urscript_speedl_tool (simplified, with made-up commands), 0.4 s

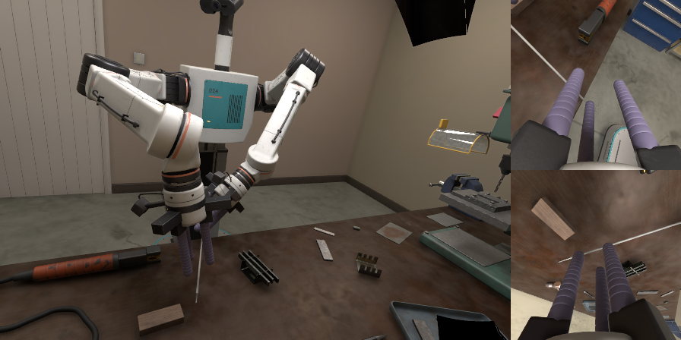R -64 355 414, 21 98 -5, -63 18 76, 36. L -97 393 598, -61 64 -47, -78 -38 49, 55. Camera 432, 5 35 94, 99 -14 0

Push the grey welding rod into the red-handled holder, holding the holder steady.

right: speedl(in_tool([0.004, -0.002, 0.037, -0.01, -0.02, 0.01]), a=5)
right: rq_move(175)
left: speedl(in_tool([0.000, 0.000, 0.000, 0.00, 0.00, 0.00]), a=5)
left: rq_move(134)
